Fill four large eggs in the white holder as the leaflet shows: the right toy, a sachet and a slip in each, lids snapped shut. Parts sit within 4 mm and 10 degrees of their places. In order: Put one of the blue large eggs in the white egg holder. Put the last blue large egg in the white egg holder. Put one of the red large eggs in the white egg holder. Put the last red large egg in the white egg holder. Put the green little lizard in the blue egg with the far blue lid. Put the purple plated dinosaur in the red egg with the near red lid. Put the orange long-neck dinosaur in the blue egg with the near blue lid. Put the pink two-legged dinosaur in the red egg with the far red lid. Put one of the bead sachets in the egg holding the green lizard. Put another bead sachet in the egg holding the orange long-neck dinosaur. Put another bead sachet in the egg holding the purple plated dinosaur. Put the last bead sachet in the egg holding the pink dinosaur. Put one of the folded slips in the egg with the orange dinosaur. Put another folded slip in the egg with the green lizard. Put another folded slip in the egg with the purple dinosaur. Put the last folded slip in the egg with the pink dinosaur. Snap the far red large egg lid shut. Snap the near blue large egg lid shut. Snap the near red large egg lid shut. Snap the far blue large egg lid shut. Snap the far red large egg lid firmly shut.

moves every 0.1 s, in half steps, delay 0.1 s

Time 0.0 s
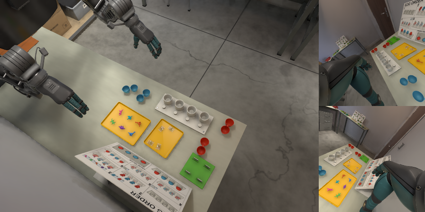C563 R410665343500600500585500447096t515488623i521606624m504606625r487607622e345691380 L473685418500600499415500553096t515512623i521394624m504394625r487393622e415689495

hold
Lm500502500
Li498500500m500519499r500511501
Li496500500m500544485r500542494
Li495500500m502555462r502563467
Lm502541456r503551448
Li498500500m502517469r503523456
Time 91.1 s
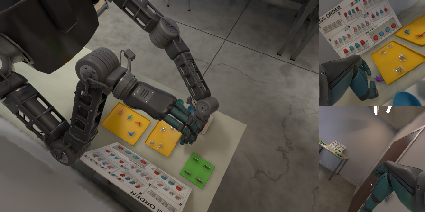C563 R504618301542587474574450454096t515488623i521606624m504606625r487607622e417662300 L517744331498600508558494581011t517471606i517434607m506457573r490460565e496659418

hold
L500500502
hold
hold
hold
L498500502 B501500500
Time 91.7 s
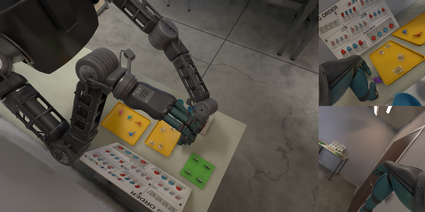C563 R504618301542587474574450454096t515488623i521606624m504606625r487607622e417662300 L516744331499600509560494580014t517474606i517433608m506456574r490460566e495659416

L492500503 B504500500
L488500507 B507500500
L487500511 B510500500
L483500513 B512500500
L479500515 B513500500
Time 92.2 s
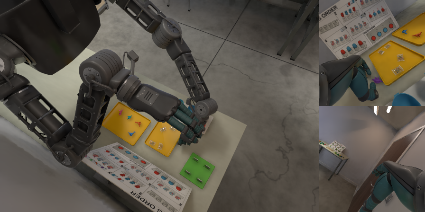C563 R507618299542587474574450454096t515488623i521606624m504606625r487607622e419662299 L516744331499600509559494580014t517474606i517433608m506456574r490460566e498660419

L475500514 B514500500
L475500516502500500500e512502531 B515500500
L475500516e512500529 B515501500
L477498515e508502527 B514501500
L477500517 B513500500
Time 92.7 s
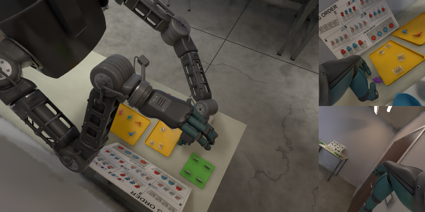C563 R513618295542587474574450454096t515488623i521606624m504606625r487607622e426662295 L516744331499600509559493580014t517474606i517433608m506456574r490460566e508662424

L479502511 B512499500
L484500507 B510500500
L490500507 B507501500
hold
L496502504
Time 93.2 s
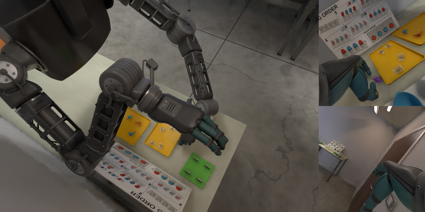C563 R518618292542587474574450454096t515488623i521606624m504606625r487607622e430662292 L516744331499600509559494580014t517474606i517433608m506456574r490460566e513663426

hold
hold
hold
hold
hold
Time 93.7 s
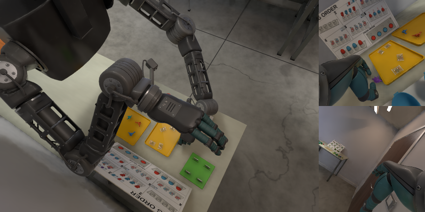C563 R518618292542587474574450454096t515488623i521606624m504606625r487607622e430662292 L516744332498600509559494580014t517474606i517433608m506456574r490460566e513663426

hold
L498510500500502500500
L496520500
L494526502500502500500
L498522502498502500500
L500518500
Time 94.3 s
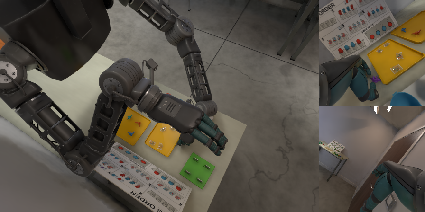C563 R517618292542587474574450454096t515488623i521606624m504606625r487607622e430662292 L515748332498600509560494579014t517474606i517433608m506456574r490460566e512664425

L500512500
L502506500
L508502503
L512500505
L512498505
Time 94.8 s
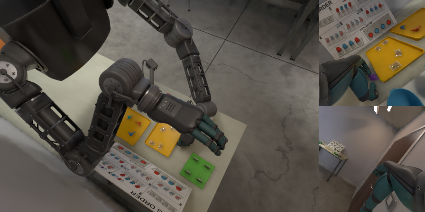C563 R518618292542587474574450454096t515488623i521606624m504606625r487607622e430662292 L515751332499600508561494579014t517474606i517433608m506456574r490460566e511665424

L514500505
L514500503
L510500503
L506500502
L500500500
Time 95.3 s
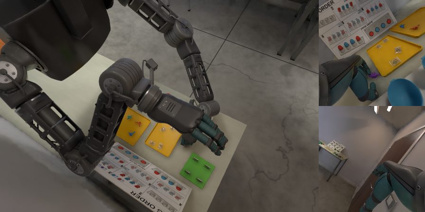C563 R518618292542587474574450454096t515488623i521606624m504606625r487607622e430662292 L519750333499600508561494579014t517474606i517433608m506456574r490460566e511665424

L496500498
L492500495
L492500494
L494500496
hold
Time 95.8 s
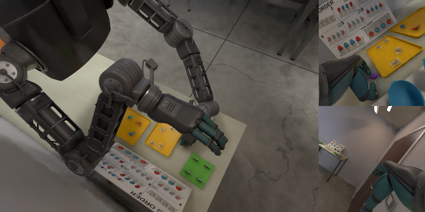C563 R518618292542587474574450454096t515488623i521606624m504606625r487607622e430662292 L518750332499600508561494579014t517474606i517433608m506456574r490460566e511665423

hold
hold
hold
L496500502500510502500
L492500503498518506500
L492500503496522506500
